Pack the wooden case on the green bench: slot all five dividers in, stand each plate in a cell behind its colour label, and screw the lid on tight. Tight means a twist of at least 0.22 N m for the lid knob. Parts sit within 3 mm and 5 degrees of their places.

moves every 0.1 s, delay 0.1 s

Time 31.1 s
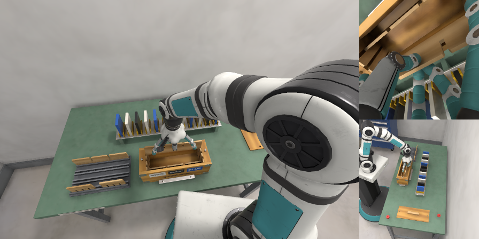C553 R495662339500600500484500599003t500491647i590471645m506508647r494508647l410471645e539533274

hold
R501499499
hold
hold
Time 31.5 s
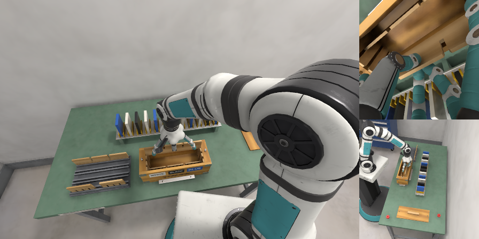C553 R495663339502600501484500599003t500491647i590471645m506508647r494508647l410471645e538534275

hold
hold
R501500499
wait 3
R500505499500500499500
R499512498502500499500
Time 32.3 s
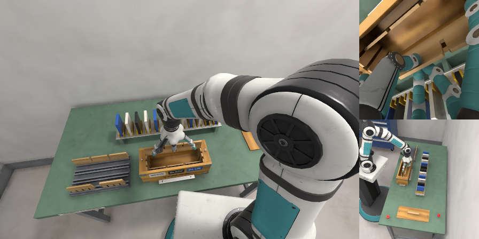C553 R495663339502600501484500599003t500491647i590471645m506508647r494508647l410471645e538534275

R500514498506500500500
R502513498510500501500
R502511498513500502500
R501511497515500502500
